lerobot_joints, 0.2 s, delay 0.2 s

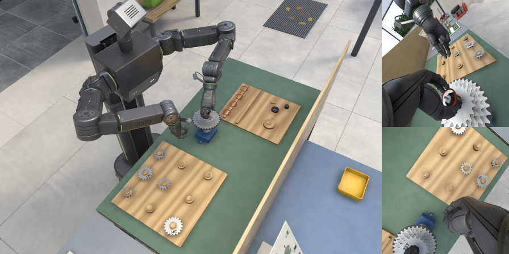R joints 116 40 -111 112 -65 63 -27, 454 -42 197, -2 82 -57, 1 -57 -82, 1, tips 18 55 92, 17 69 105, 3 70 105, -8 27 57, -17 28 51. L joints 95 55 -90 125 87 -56 10, 439 94 178, 2 2 -100, -48 88 1, 37, tips 13 -14 104, 20 -64 105, 5 -64 105, -8 -35 51, -18 -33 46. Torso joints 717. Base. Camera 1067 -626 1259, -45 44 -78, 74 67 -4
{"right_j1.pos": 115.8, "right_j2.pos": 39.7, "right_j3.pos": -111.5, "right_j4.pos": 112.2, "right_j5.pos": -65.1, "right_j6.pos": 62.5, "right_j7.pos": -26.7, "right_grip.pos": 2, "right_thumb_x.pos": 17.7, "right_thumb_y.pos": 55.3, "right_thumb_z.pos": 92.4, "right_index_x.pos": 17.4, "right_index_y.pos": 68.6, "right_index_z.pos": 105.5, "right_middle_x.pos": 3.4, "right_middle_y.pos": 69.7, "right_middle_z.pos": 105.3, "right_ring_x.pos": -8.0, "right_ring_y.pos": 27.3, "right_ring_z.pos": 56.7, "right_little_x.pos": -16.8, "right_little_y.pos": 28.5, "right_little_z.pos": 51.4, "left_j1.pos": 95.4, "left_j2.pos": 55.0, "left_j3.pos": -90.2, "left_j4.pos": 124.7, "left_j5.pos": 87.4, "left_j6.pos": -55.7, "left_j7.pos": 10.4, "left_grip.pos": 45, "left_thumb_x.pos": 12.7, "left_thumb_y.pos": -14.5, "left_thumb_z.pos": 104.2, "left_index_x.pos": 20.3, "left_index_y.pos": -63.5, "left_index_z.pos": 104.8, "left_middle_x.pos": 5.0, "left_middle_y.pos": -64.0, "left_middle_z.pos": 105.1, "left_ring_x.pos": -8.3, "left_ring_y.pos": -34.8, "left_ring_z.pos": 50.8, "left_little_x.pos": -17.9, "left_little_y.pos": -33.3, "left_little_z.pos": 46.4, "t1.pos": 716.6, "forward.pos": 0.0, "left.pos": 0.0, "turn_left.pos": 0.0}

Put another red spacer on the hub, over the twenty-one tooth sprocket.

{"right_j1.pos": 115.8, "right_j2.pos": 39.7, "right_j3.pos": -111.5, "right_j4.pos": 112.2, "right_j5.pos": -65.1, "right_j6.pos": 62.5, "right_j7.pos": -26.7, "right_grip.pos": 1, "right_thumb_x.pos": 17.4, "right_thumb_y.pos": 55.3, "right_thumb_z.pos": 92.4, "right_index_x.pos": 17.5, "right_index_y.pos": 68.0, "right_index_z.pos": 105.4, "right_middle_x.pos": 2.7, "right_middle_y.pos": 69.3, "right_middle_z.pos": 105.3, "right_ring_x.pos": -7.8, "right_ring_y.pos": 27.0, "right_ring_z.pos": 57.4, "right_little_x.pos": -15.6, "right_little_y.pos": 28.4, "right_little_z.pos": 51.8, "left_j1.pos": 95.0, "left_j2.pos": 55.2, "left_j3.pos": -90.4, "left_j4.pos": 124.9, "left_j5.pos": 86.8, "left_j6.pos": -55.3, "left_j7.pos": 10.5, "left_grip.pos": 27, "left_thumb_x.pos": 13.7, "left_thumb_y.pos": -19.5, "left_thumb_z.pos": 103.2, "left_index_x.pos": 20.1, "left_index_y.pos": -61.7, "left_index_z.pos": 104.6, "left_middle_x.pos": 5.0, "left_middle_y.pos": -60.9, "left_middle_z.pos": 104.4, "left_ring_x.pos": -8.3, "left_ring_y.pos": -34.9, "left_ring_z.pos": 50.6, "left_little_x.pos": -17.7, "left_little_y.pos": -33.3, "left_little_z.pos": 46.4, "t1.pos": 716.6, "forward.pos": 0.0, "left.pos": 0.0, "turn_left.pos": 0.0}
